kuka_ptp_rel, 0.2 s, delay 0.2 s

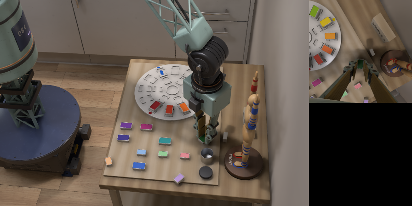R joints 25 64 76 0 40 -76, 884 -391 40, 0 0 -100, 78 -63 0, 23. Torso joints 155. Camera 903 -1215 1129, -14 65 -75, 99 14 -6

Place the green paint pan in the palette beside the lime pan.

PTP_REL {A1 -1.18, A2 -1.77, A3 2.83, A4 -0.15, A5 -0.83, A6 0.80}
GRIP(17.4)
